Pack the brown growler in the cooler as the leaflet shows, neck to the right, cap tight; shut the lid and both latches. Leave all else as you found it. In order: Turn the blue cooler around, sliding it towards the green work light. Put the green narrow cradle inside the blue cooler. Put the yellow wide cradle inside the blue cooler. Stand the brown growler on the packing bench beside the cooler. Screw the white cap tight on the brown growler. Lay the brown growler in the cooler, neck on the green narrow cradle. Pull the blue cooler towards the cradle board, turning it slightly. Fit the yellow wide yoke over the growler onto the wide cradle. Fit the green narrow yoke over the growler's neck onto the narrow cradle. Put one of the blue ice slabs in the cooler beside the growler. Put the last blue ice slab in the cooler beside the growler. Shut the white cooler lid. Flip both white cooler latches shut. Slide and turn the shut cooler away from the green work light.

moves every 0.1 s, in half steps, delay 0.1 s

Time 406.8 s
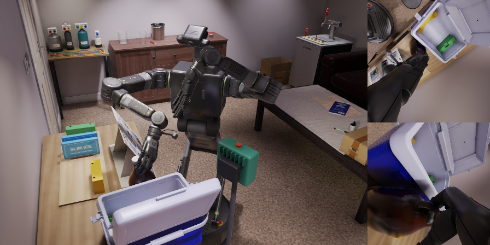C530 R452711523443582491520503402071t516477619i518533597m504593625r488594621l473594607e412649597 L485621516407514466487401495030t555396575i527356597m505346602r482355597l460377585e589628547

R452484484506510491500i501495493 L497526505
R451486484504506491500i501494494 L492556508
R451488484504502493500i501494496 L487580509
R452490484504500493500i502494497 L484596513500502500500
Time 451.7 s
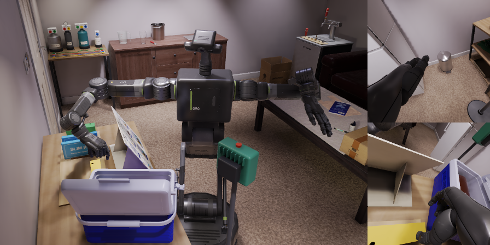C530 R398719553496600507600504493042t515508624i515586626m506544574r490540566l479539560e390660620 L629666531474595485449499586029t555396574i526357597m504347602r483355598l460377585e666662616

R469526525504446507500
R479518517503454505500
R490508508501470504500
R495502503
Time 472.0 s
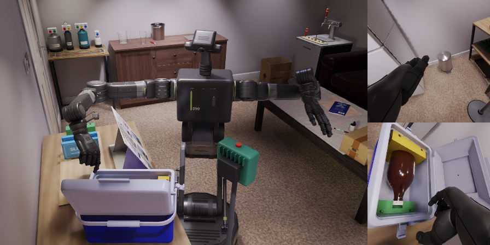C530 R404692499476596485582512443042t515507624i515586626m506544574r490540566l479539560e395651593 L629666531474595485449499586029t555396574i526357597m504347602r483355598l460377585e666662616

B493496489
B485491476
B476487463
B467483451
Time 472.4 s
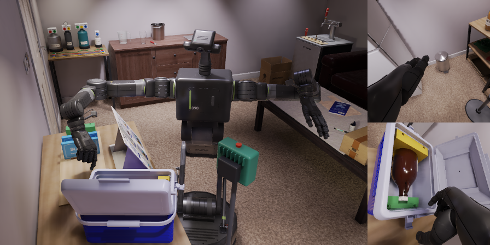C530 R395692512475596487578512439042t515507624i515586626m506544574r490540566l479539560e391651607 L621666530472595488454498589029t555396574i526357597m504347602r483355598l460377585e662662613

B460480441
B455478433
B452476427
B449475423
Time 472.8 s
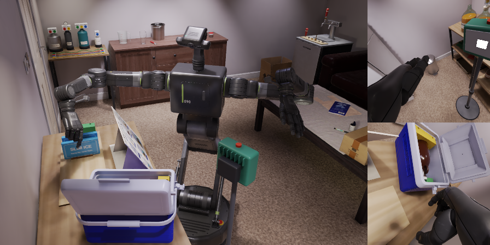C530 R369692559473596492565512425042t515507624i515586626m506544574r490540566l479539560e384651652 L595666534471595492472499596029t555396574i526357597m504347602r483355598l460377585e651662607

B446474419
B447474420
B448475422
B451476427
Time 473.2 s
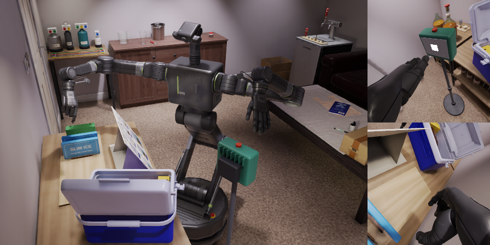C530 R350692620472596498546511412042t515507624i515586626m506544574r490540566l479539560e386651707 L564666544470595499494499600029t555396574i526357597m504347602r483355598l460377585e636662602

B455478432
B462481442
B468484451
R500500494502500500500 B476487463
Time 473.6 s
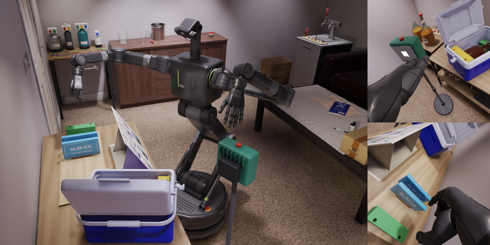C530 R346692669472596502530511405042t515507624i515586626m506544574r490540566l479539560e396651748 L544665557470595504512499599029t555396574i526357597m504347602r483355598l460377585e624662601

B484491475
B493496489
hold
hold
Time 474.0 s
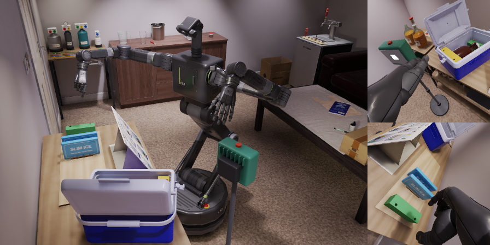C530 R346692681472596504526512404042t515507624i515586626m506544574r490540566l479539560e400651758 L538666560470595506516499599029t555396574i526357597m504347602r483355598l460377585e621662601

hold
hold
hold
hold
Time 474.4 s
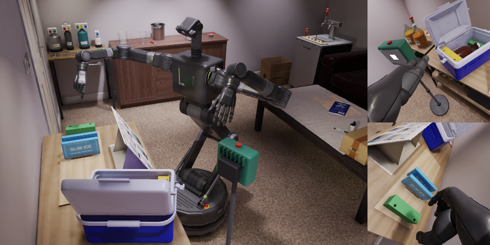C530 R346692681472596505526512404042t515507624i515586626m506544574r490540566l479539560e400651758 L538666560470595506516499599029t555396574i526357597m504347602r483355598l460377585e621662601

hold
hold
R495524488
R489550479
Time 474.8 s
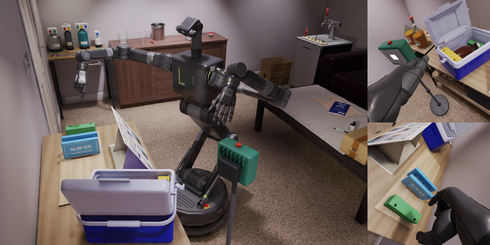C530 R346693680472596504526512404042t515507624i515586626m506544574r490540566l479539560e399652757 L538666560470595506516499599029t555396574i526357597m504347602r483355598l460377585e621662601

R483578467
R479588462
R478598457
R477594459e489524452
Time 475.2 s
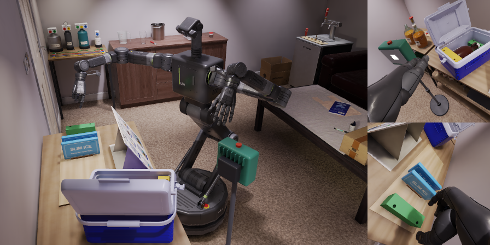C530 R342711673473596505526512404042t515507624i515586626m506544574r490540566l479539560e397657749 L538666560470595506516499599029t555396574i526357597m504347602r483355598l460377585e621662601

R482584465
R486564474
R494538484
R497512495
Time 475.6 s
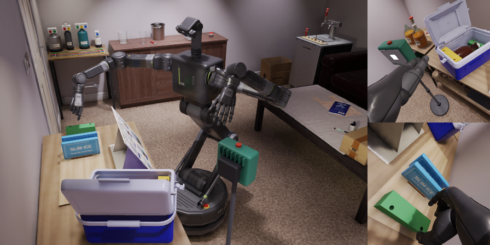C530 R339725667472596505526512404042t515507624i515586626m506544574r490540566l479539560e395661741 L538666560470595506516499599029t555396574i526357597m504347602r483355598l460377585e621662601

hold
hold
hold
hold
R500516500500502500500
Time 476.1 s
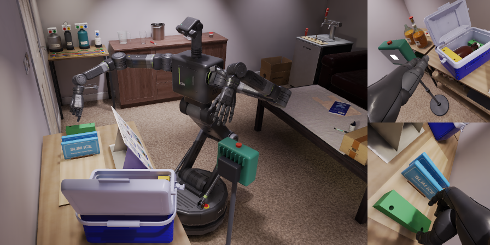C530 R339725667472596505526512404042t515507624i515586626m506544574r490540566l479539560e395661741 L538666560470595506516499599029t555396574i526357597m504347602r483355598l460377585e621662601

R502536500
R502554500
R500558500
R500554498
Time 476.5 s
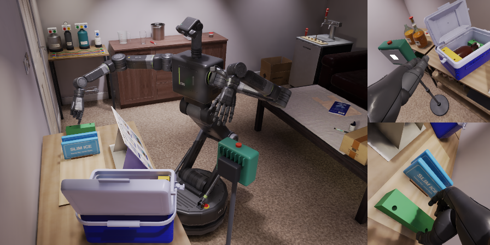C530 R339734667472596505525512404042t515507624i515586626m506544574r490540566l479539560e395666740 L538666560470595506516499599029t555396574i526357597m504347602r483355598l460377585e621662601

R500546498
R502536500
R501530502
R500516502
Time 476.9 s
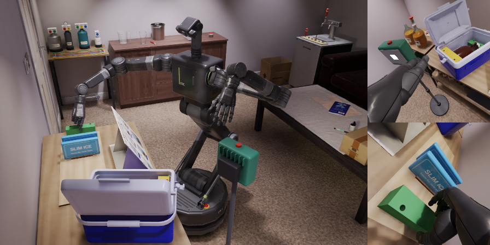C530 R339742667472596505525512404042t515507624i515586626m506544574r490540566l479539560e395670738 L538666560470595506516499599029t555396574i526357597m504347602r483355598l460377585e621662601

R500504500
hold
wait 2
Rt500506500i500496500
Rt500511500i500490500
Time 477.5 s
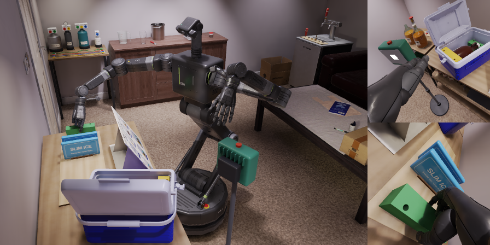C530 R339743667472596505525512404038t515510624i515584626m506544574r490540566l479539560e395670738 L538666560470595506516499599029t555396574i526357597m504347602r483355598l460377585e621662601

Rt500512500i500489500
Rt500502500i500499500
Rt500505499i501495499m500500499r500500499l500500499
Rt501510498i502489498m500500497r500500497l500500497
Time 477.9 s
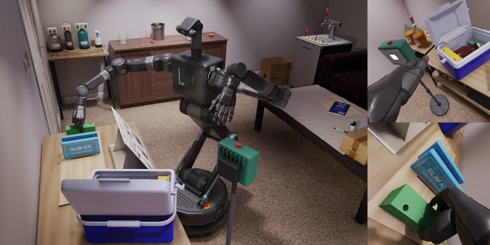C530 R339743667472596505525512404030t515515624i515579626m506544574r490540566l479539560e395670738 L538666560470595506516499599029t555396574i526357597m504347602r483355598l460377585e621662601

Rt501513498i502486498l501500497
Ri501488498m500500497r500500497
Rt501515498i501486498m500500497r500500497l501501497
Rm500500497
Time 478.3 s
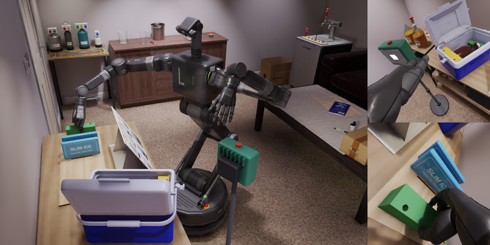C530 R339743667472596505525512404028t515517624i516577625m506544570r490540562l479539556e395670738 L538666560470595506516499599029t555396574i526357597m504347602r483355598l460377585e621662601

R500492500m500500497r500500497l500500498
R500482500m500500497r500500497l500500498
R500460500e498474508
R500432500i501485498m500500497r500501498l500501498
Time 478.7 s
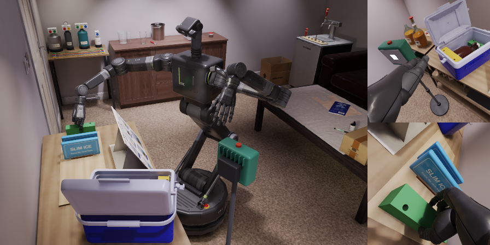C530 R339740667472596505525512404028t516517624i516578625m506544566r490540559l479540553e395668739 L538666560470595506516499599029t555396574i526357597m504347602r483355598l460377585e621662601

R500408500
R500392500
R503388497500494500500m500501498r499501499l500501499
R510398494502484500500e500458500
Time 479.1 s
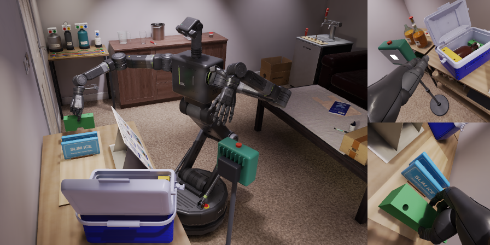C530 R339720667472596504526512404028t515517624i515577625m506544564r490541558l479541552e395660742 L538666560470595506516499599029t555396574i526357597m504347602r483355598l460377585e621662601

R521404483506468501500
R534406469507454504500r500501499l500501499
R545402460509444504500
R548402456509442504500
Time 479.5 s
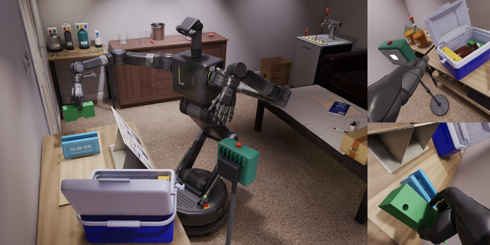C530 R345701661469595500552517416029t516517624i515577625m506545563r490542556l478542551e395653737 L538666560470595506516499599029t555396574i526357597m504347602r483355598l460377585e621662601

R543410461507444506500r500502499
R532434471505454505500e505464456
R520460484503468503500e503478470
Re502488484
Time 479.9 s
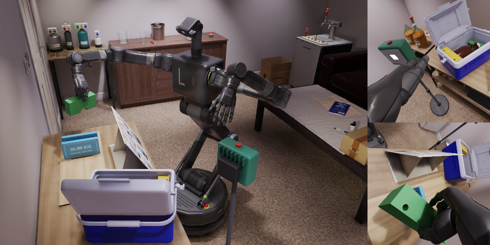C530 R352686655466594493576522438029t515517624i515577625m506545563r490543556l478542551e395646728 L538666560470595506516499599029t555396574i526357597m504347602r483355598l460377585e621662601

hold
hold
R500498502500500500500
B501500501
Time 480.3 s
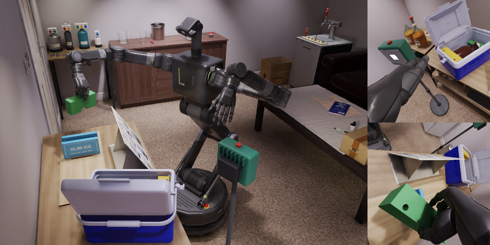C530 R352686655467594493577522440029t516517624i515577625m506545563r490543556l478542551e395646728 L538666560470595506516499599029t555396574i526357597m504347602r483355598l460377585e621662601

B504503507
B512508518
B521514533
B530520546
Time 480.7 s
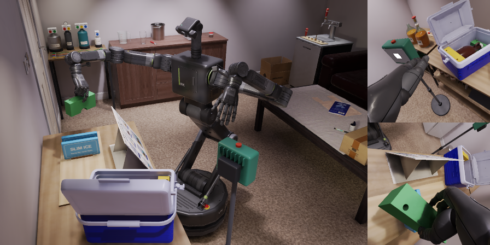C530 R354686638467594490580522445029t516517624i515577625m506545563r490543556l478542551e393646717 L546665556470595503510500600029t555396574i526357597m504347602r483355598l460377585e624662601

B537526557
B542530566
B546533573
B548535577
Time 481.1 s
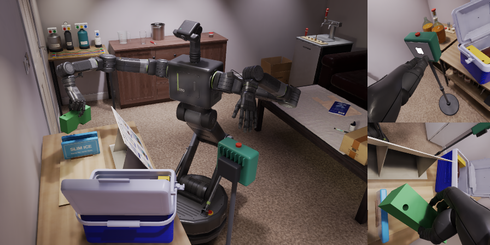C530 R363686591470594485588522459029t516517624i515577625m506545563r490543556l478542551e389646673 L566666542470595499493499600029t555396574i526357597m504347602r483355598l460377585e637662601

B549537579
B548536578
B546534574
B543531569
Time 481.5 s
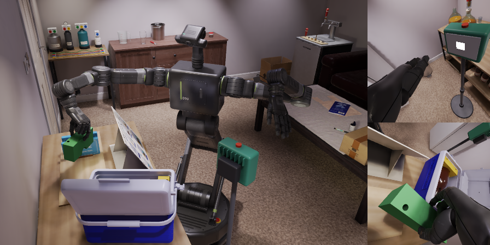C530 R388686534474594479595522480029t515517624i515577625m506545563r490543556l478542551e395646619 L597666531471595492471499596029t555396574i526357597m504347602r483355598l460377585e653662605

B538527559
B531522549
B523516537
B515510524
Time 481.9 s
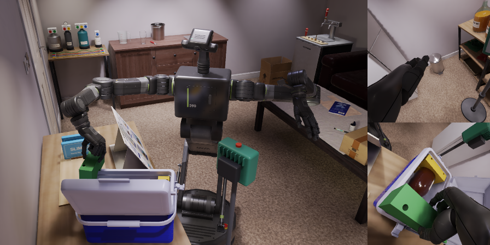C530 R414686498477594475597523495029t515517624i515577625m506545563r490543556l478542551e405645585 L621666528472595488456499590029t555396574i526357597m504347602r483355598l460377585e663662610

B507504510
hold
hold
hold
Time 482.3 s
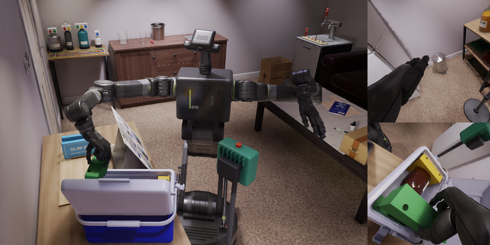C530 R414686497477594475597522496029t516517624i515577625m506545563r490543556l478542551e407646581 L621666528473595487456499590029t555396574i526357597m504347602r483355598l460377585e664662610

hold
hold
hold
hold
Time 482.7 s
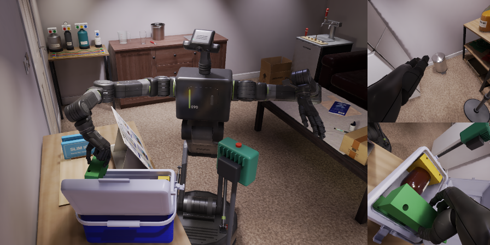C530 R415686496477594475597522496029t516517624i515577625m506545563r490543556l478542551e407646581 L621666528472595488456499590029t555396574i526357597m504347602r483355598l460377585e664662610

hold
R502512507
R505524512
R504522509
